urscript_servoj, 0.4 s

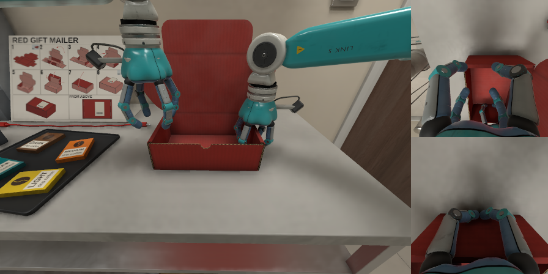R joints 71 31 -75 76 -103 80 104, 510 -122 817, 0 0 -100, -71 71 0, 21, tips 0 -10 120, 10 0 119, 0 24 119, -23 0 120. L joints 74 34 -64 92 -101 95 114, 469 103 917, 0 1 -100, 72 69 0, 60, tips 0 37 123, 37 0 123, 0 -37 124, -36 0 123. Torso joints 439. Base. Head 0 32. Camera 167 0 1054, 85 0 -52, 0 -100 0
servoj([1.2454, 0.5359, -1.3046, 1.3252, -1.7942, 1.3977, 1.8136]) # right
rq_move(213) # right
set_thumb([0.000, -0.010, 0.120]) # right
set_index([0.010, 0.000, 0.119]) # right
set_middle([0.000, 0.024, 0.119]) # right
set_ring([-0.023, 0.000, 0.120]) # right
servoj([1.2986, 0.5973, -1.1215, 1.6040, -1.7553, 1.6494, 1.9872]) # left
rq_move(133) # left
set_thumb([0.000, 0.037, 0.123]) # left
set_index([0.037, 0.000, 0.123]) # left
set_middle([0.000, -0.037, 0.124]) # left
set_ring([-0.036, 0.000, 0.123]) # left
set_torso([0.439])
set_base([0.000, 0.000, 0.0000])
set_head([-0.0015, 0.5507])

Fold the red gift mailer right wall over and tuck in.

servoj([1.3039, 0.5761, -1.2687, 1.3896, -1.7454, 1.4679, 1.8422]) # right
rq_move(169) # right
set_thumb([0.000, -0.025, 0.123]) # right
set_index([0.023, 0.000, 0.122]) # right
set_middle([0.000, 0.030, 0.123]) # right
set_ring([-0.030, 0.000, 0.123]) # right
rq_move(134) # left
set_ring([-0.037, 0.000, 0.124]) # left
